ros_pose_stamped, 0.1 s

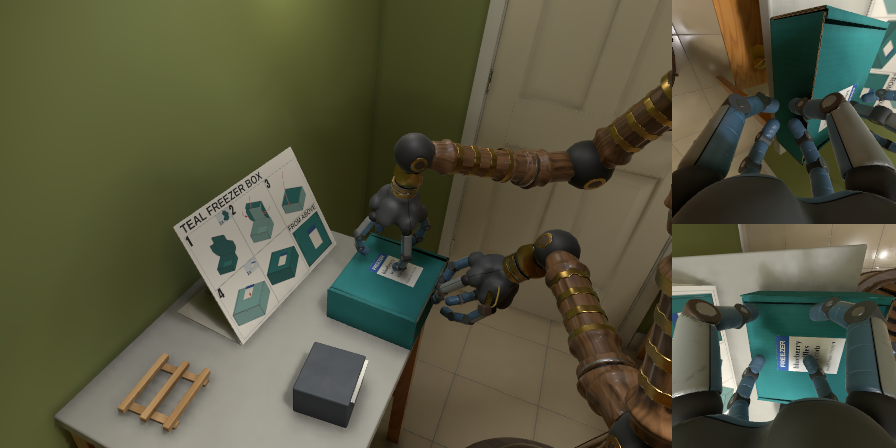R 588 2 937, 17 -8 -98, -85 50 -18, 101, tips 0 -60 179, 60 0 178, -1 61 179, -60 0 179. L 407 16 888, 62 17 -77, 34 82 45, 28, tips 0 24 179, 24 0 179, 0 -24 179, -24 0 179. Base. Camera 77 799 1671, 53 -62 -59, -74 -67 4
right_pose: {position: {x: 0.5875, y: 0.0016, z: 0.9370}, orientation: {x: -0.496, y: 0.863, z: -0.076, w: 0.052}}
right_gripper: {position: 0.1014}
right_thumb: {thumb_x: 0.0000, thumb_y: -0.0600, thumb_z: 0.1786}
right_index: {index_x: 0.0597, index_y: 0.0003, index_z: 0.1784}
right_middle: {middle_x: -0.0010, middle_y: 0.0610, middle_z: 0.1789}
right_ring: {ring_x: -0.0597, ring_y: 0.0004, ring_z: 0.1786}
left_pose: {position: {x: 0.4074, y: 0.0159, z: 0.8878}, orientation: {x: 0.242, y: 0.909, z: 0.170, w: 0.295}}
left_gripper: {position: 0.0276}
left_thumb: {thumb_x: 0.0000, thumb_y: 0.0235, thumb_z: 0.1786}
left_index: {index_x: 0.0236, index_y: 0.0003, index_z: 0.1790}
left_middle: {middle_x: -0.0003, middle_y: -0.0237, middle_z: 0.1786}
left_ring: {ring_x: -0.0236, ring_y: -0.0004, ring_z: 0.1788}
base: {forward: 0.0000, left: 0.0000, turn_left: 0.000}

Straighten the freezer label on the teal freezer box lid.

right_pose: {position: {x: 0.5698, y: -0.0037, z: 0.9305}, orientation: {x: -0.499, y: 0.861, z: -0.087, w: 0.051}}
right_gripper: {position: 0.1164}
right_thumb: {thumb_x: 0.0000, thumb_y: -0.0606, thumb_z: 0.1790}
right_index: {index_x: 0.0594, index_y: -0.0005, index_z: 0.1790}
right_middle: {middle_x: 0.0050, middle_y: 0.0759, middle_z: 0.1809}
right_ring: {ring_x: -0.0599, ring_y: 0.0004, ring_z: 0.1786}
left_pose: {position: {x: 0.4078, y: 0.0159, z: 0.8875}, orientation: {x: 0.242, y: 0.909, z: 0.171, w: 0.295}}
left_gripper: {position: 0.0274}
left_thumb: {thumb_x: 0.0000, thumb_y: 0.0238, thumb_z: 0.1787}
left_index: {index_x: 0.0241, index_y: 0.0003, index_z: 0.1791}
left_middle: {middle_x: -0.0004, middle_y: -0.0238, middle_z: 0.1786}
left_ring: {ring_x: -0.0235, ring_y: -0.0003, ring_z: 0.1784}
